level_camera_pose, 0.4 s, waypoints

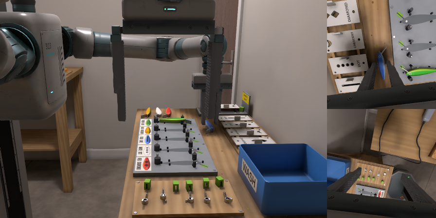R 5 134 442, 0 100 0, -99 0 -11, 128. L 163 328 967, 0 100 0, -100 0 -6, 34. Base. Camera 350, 0 28 96, 100 0 0
R501533360500600500401500489128 L541582492500600500400500494034 B500500500

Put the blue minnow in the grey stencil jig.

L541586492
